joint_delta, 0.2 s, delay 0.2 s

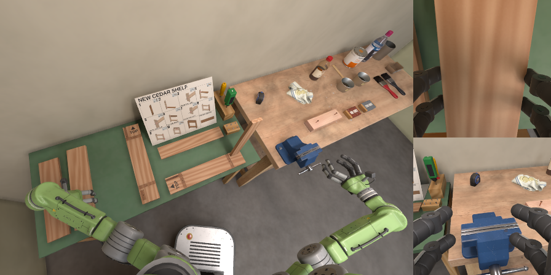R joints 56 -25 92 41 100 -104 54, 523 -438 308, 87 35 -34, 38 -93 0, 64, tips 18 -40 146, 18 40 147, -18 40 146, -18 -40 147. L joints 70 4 63 32 45 -123 91, 261 654 76, 4 -1 -100, 46 -89 3, 82, tips 18 50 146, 18 -48 146, -18 -48 146, -18 50 146. Torso joints 750. Base. Camera 203 185 1035, 44 -6 -90, 9 -99 11

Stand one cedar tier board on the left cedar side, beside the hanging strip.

R500501499499501500499499t500500500i500500500m500500500r500500500 L480448579506653482458485t500469496i500544490m500545490r500454490 B500500500
